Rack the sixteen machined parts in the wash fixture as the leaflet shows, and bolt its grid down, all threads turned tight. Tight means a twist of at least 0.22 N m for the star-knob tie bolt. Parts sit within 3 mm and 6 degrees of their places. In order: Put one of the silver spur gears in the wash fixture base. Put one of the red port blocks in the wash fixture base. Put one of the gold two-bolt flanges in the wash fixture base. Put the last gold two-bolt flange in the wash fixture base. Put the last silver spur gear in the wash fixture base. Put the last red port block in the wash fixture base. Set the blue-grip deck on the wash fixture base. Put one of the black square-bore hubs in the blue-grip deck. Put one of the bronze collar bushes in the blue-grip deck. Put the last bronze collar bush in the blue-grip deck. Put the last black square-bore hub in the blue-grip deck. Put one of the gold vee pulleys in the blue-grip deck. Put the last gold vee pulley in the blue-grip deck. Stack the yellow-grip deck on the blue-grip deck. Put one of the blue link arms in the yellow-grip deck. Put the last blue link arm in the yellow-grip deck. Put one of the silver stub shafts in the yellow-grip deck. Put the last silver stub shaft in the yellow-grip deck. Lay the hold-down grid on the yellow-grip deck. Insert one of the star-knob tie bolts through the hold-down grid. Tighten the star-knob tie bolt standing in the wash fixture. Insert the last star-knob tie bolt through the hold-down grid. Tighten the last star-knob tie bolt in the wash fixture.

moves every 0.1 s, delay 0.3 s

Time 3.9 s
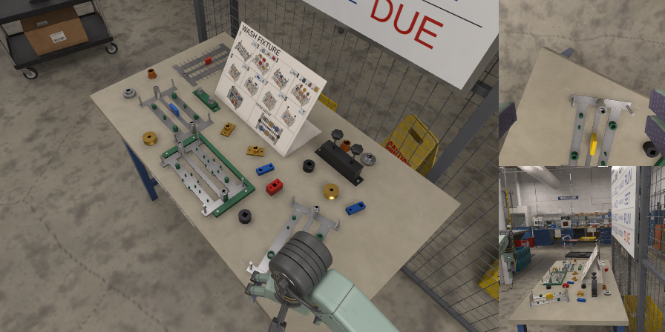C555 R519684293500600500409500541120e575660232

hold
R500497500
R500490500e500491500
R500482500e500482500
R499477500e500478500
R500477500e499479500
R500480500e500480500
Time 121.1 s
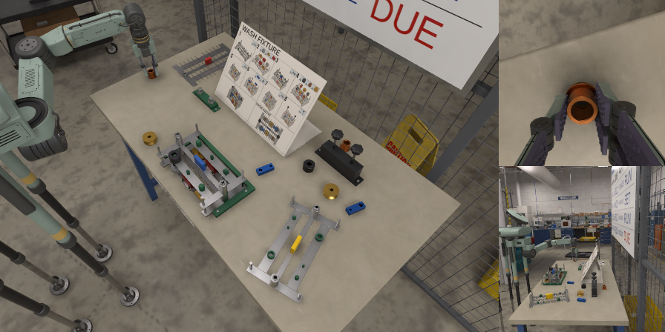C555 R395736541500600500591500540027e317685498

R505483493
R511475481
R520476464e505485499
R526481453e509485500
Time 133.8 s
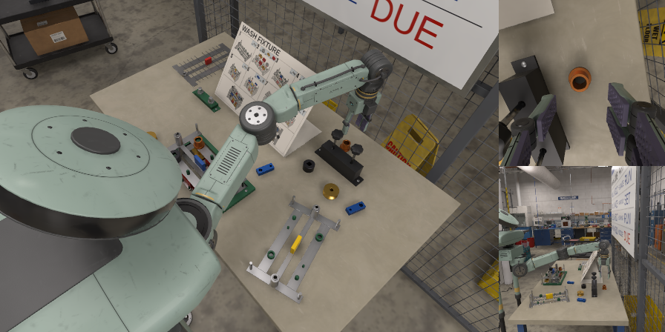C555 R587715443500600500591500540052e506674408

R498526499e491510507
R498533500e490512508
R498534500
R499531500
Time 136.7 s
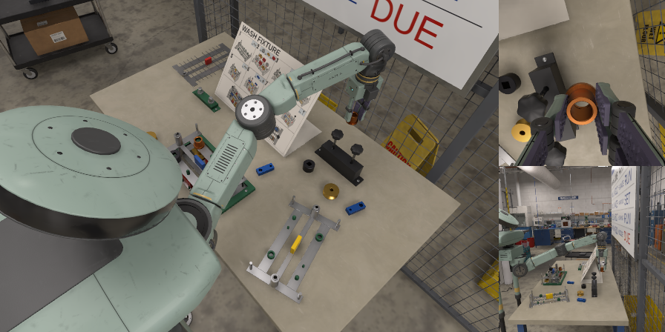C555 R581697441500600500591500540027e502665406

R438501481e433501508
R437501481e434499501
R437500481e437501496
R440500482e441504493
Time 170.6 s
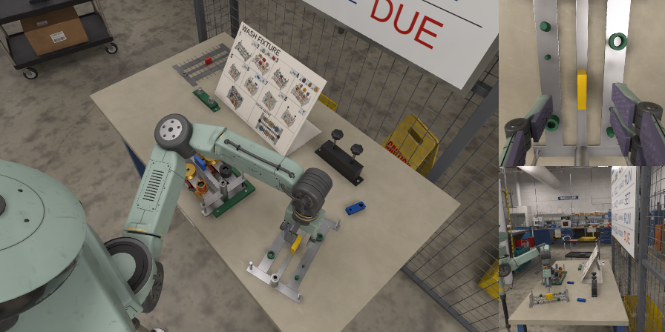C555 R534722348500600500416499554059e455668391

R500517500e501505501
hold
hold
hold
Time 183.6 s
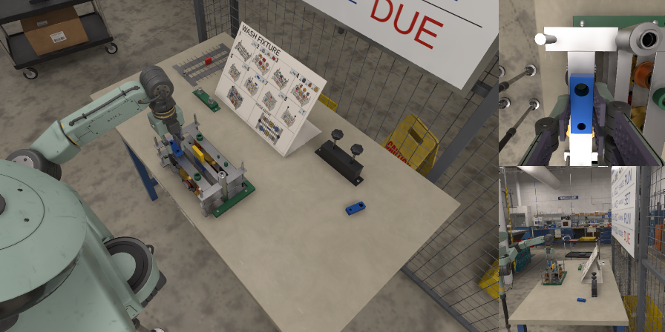C555 R441709417500600500577501564021e371671366

R500505500
R500503500
hold
R500500500
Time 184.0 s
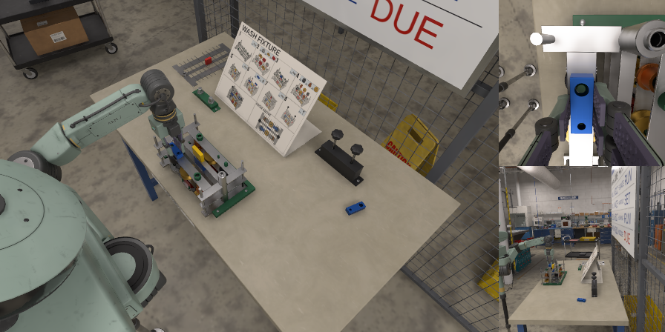C555 R441712417500600500577501564021e370672366

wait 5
R499500500
hold
hold
R500500500500500500531
hold
hold
hold
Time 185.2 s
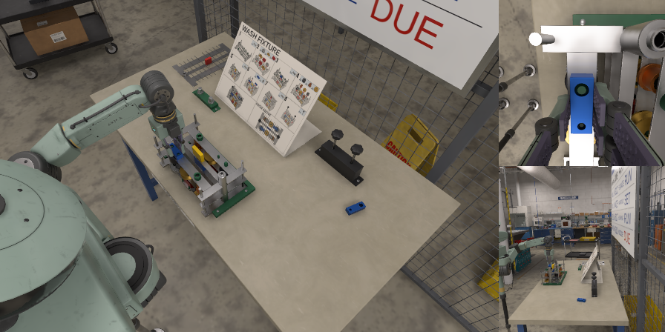C555 R441712417500600500577500564021e370673366

hold
hold
hold
R500489500e501492498
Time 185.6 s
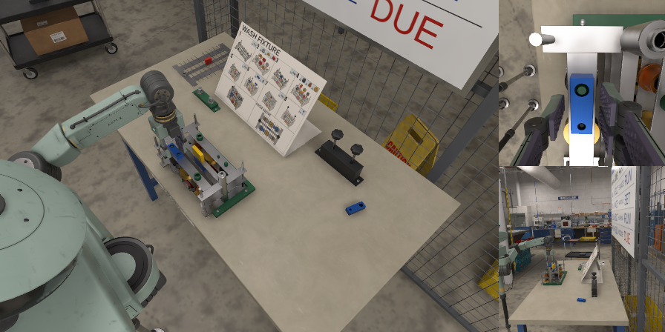C555 R441712417500600500577500564040e370673366

R500472500500499500500e505483498
R504458499500496500500e510477500
R512451497500492500500e516471502
R525460494500490500500e521475508
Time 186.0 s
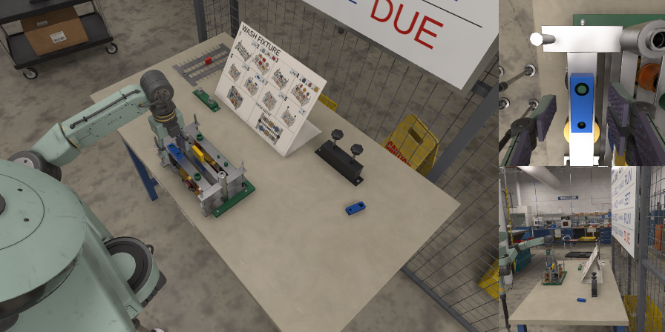C555 R441710417500600500577500564052e370671366

R539478489500490500500e525488517
R550497487500489500500e528496522
R558510485500486500500e533500526
R561516483500485500500e536500525
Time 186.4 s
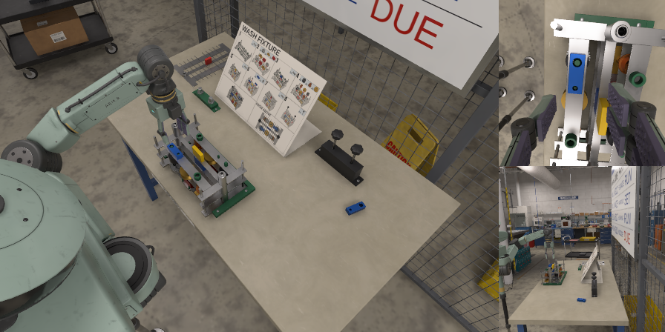C555 R447691415500600500570500572052e377660367

R562517483500484500500e540500524
R562517484500483500500e543497521
R563518483500483499500e546494518
R561517483500483499500e547498517
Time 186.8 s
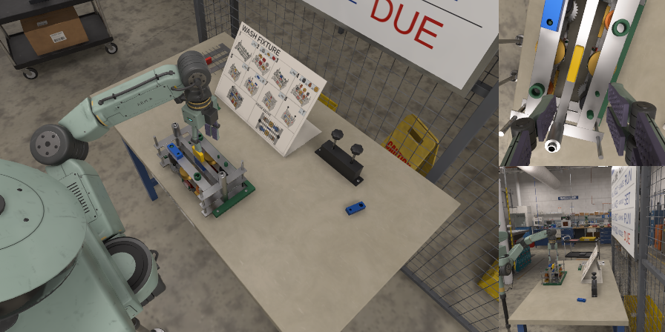C555 R471694409500600500554500584052e391659377

R562517483500482499500e551508519
R561517485501482499500
R561518484501482499500
R562517484501482499500e557511507
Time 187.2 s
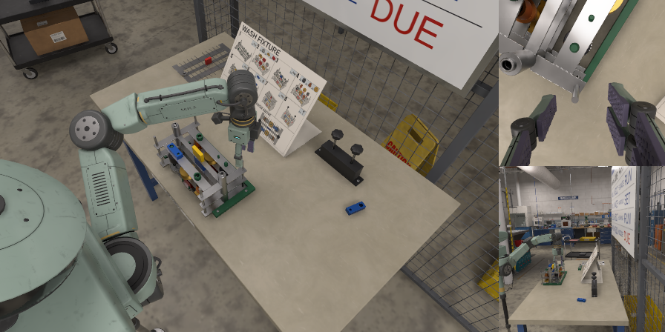C555 R499701401499600500530501595052e412658386

R563517483500482499500e559516504
R561518484500483499500e557512498
R562518484501484499500e557509492
R562517485501485499500e557509487
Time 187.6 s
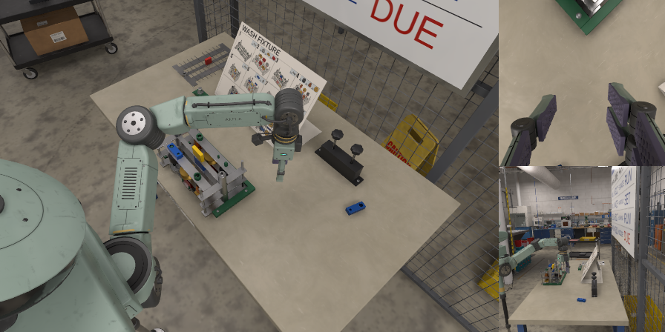C555 R526709394499600500503500600052e438661391

R562518485501486499500e557510482
R561518485501487498500e557512478
R561519484500488498500e557516473
R549521487500490499500e547516474
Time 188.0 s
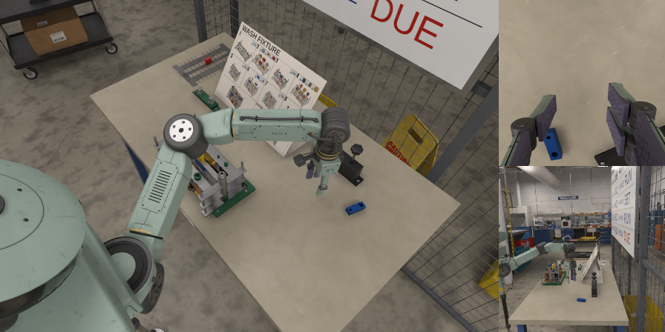C555 R553716387499600500478500598052e465666388

R531523493501494499500
R516517498501497499500
hold
R501501501
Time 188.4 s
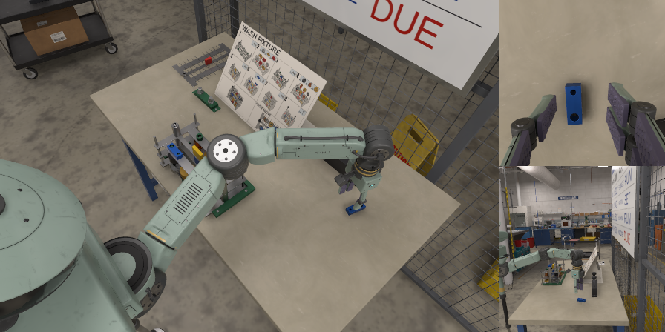C555 R578725379499600499461501592052e489672376

hold
R500501501500500499488
R501507501
R503516502
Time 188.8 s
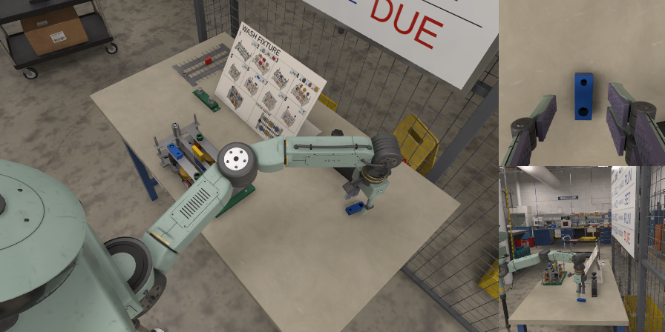C555 R582729379499600500458500591052e493675374

R504521502
R502520502
R500513501
R500505500
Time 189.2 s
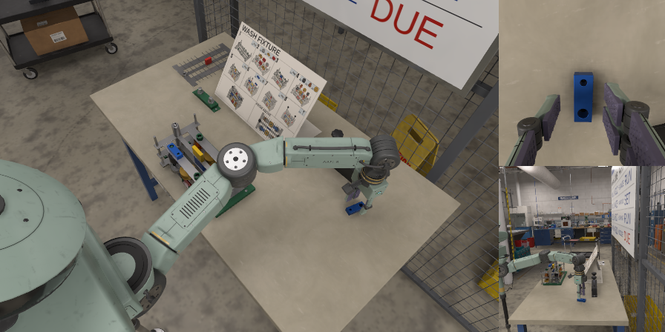C555 R583732379500600500458500591041e493677374

R500501500
hold
R500500500500501500472
R500500500
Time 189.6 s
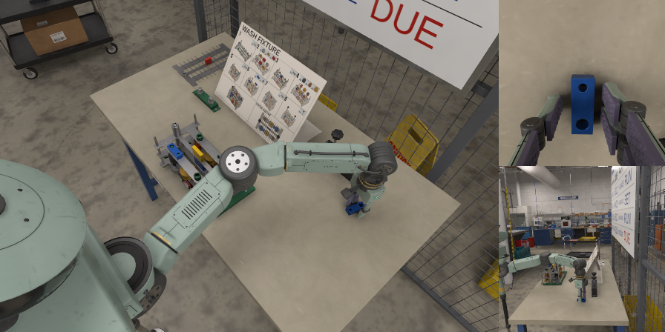C555 R584738380500600500458500591040e493680375

hold
hold
hold
hold
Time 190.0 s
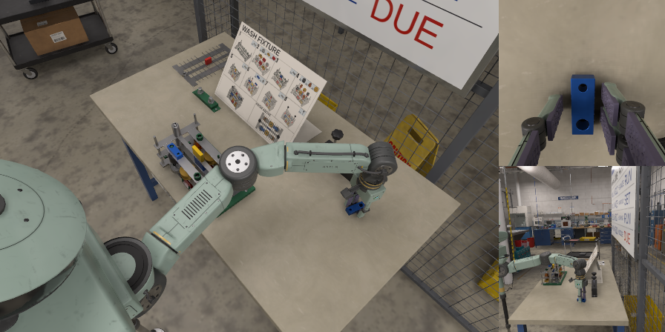C555 R584738380500600500459500591036e493680375

hold
hold
hold
R496491501e496491501
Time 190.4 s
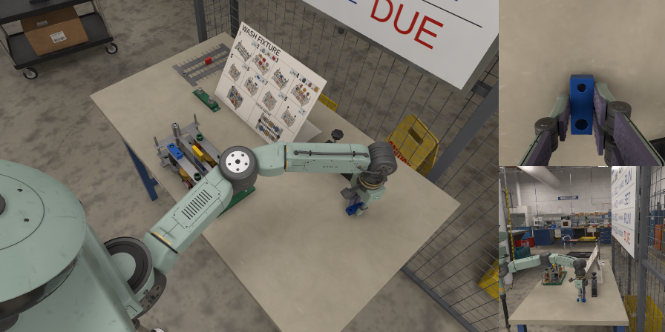C555 R584738380500600500459500591021e493680375

R489478503500502500500
R474468507500506500500
R458468512500511500500
R447471515500516500500e449480526
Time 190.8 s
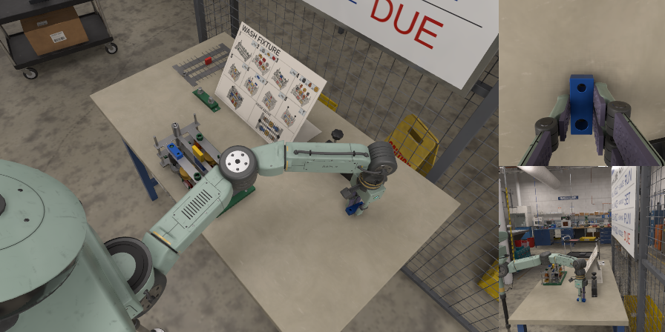C555 R583737380500600500459500591021e493679375

R443473515499519501500e446481522
R443474515499520502500e447484517
R442474516499521502500e447488514
R442474516499522501500e447491511
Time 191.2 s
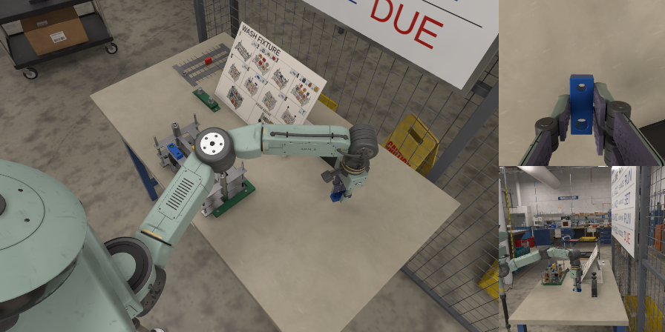C555 R566724385501600501474499597021e476670384

R443475515499523501500e448492507
R443475516500524501500
R444475515500523501500
R443475516499523501500e452499499
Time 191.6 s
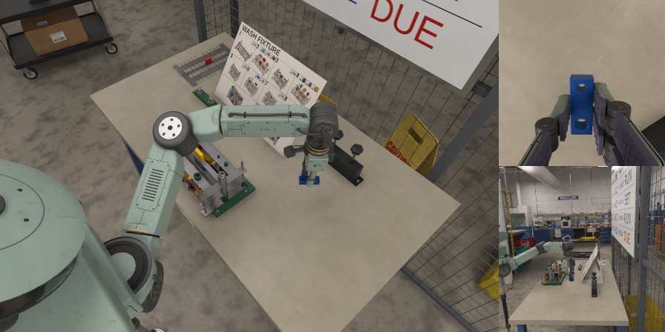C555 R541712391501600500506500600021e452665391

R442475516499523501500e453499496
R441479516500522501500e454503494
R441484516500521501500e454503491
R441497517499519501500e450500486
